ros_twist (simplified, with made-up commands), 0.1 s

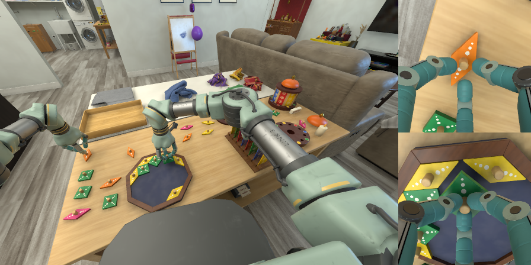R 526 48 66, -2 1 -100, -93 -36 2, 7, tips 0 -11 146, 10 6 147, -11 6 146. L 661 459 54, 16 6 -98, 89 -44 12, 20, tips 0 18 146, 16 -9 147, -16 -9 147. Base. Head -12 43. Camera 108 -15 584, 71 -15 -68, -21 -98 0

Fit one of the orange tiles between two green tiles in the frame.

right_twist: {linear: {x: 0.003, y: 0.000, z: -0.046}, angular: {x: 0.00, y: 0.00, z: 0.00}}
right_gripper: {position: 0.000}
right_thumb: {thumb_x: 0.000, thumb_y: 0.000, thumb_z: 0.000}
right_index: {index_x: 0.000, index_y: 0.000, index_z: 0.000}
right_middle: {middle_x: 0.000, middle_y: 0.000, middle_z: 0.000}
left_twist: {linear: {x: 0.000, y: -0.001, z: -0.040}, angular: {x: 0.00, y: 0.00, z: 0.00}}
left_gripper: {position: 0.010}
left_thumb: {thumb_x: 0.000, thumb_y: -0.009, thumb_z: 0.000}
left_index: {index_x: 0.000, index_y: 0.000, index_z: 0.000}
left_middle: {middle_x: 0.000, middle_y: 0.000, middle_z: 0.000}
cmd_vel: {linear: {x: 0.000, y: 0.000}, angular: {z: 0.00}}
head: {pan: 0.00, tilt: 0.00}
